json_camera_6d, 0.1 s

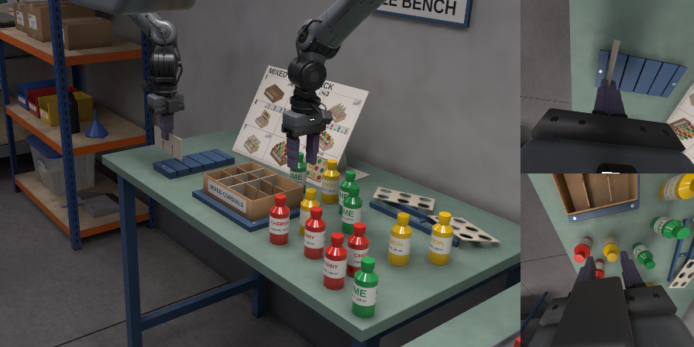R 98 -30 1496, -3 93 38, 79 -21 57, 47. L -272 -113 1857, -2 93 38, 79 -21 57, 2. Base. Camera 704, 3 -93 -37
{"right": {"position": [0.098, -0.030, 1.496], "rotation": [-0.608, -0.313, 0.729, 0.793, -0.209, 0.572], "gripper": 0.047}, "left": {"position": [-0.272, -0.113, 1.857], "rotation": [-0.606, -0.311, 0.732, 0.795, -0.212, 0.568], "gripper": 0.002}, "base": [0.000, 0.000, 0.000]}

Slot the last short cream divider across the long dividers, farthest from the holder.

{"right": {"position": [0.098, -0.030, 1.496], "rotation": [-0.608, -0.313, 0.729, 0.793, -0.209, 0.572], "gripper": 0.047}, "left": {"position": [-0.258, -0.139, 1.835], "rotation": [-0.552, -0.324, 0.768, 0.834, -0.191, 0.519], "gripper": 0.000}, "base": [0.000, 0.000, 0.000]}
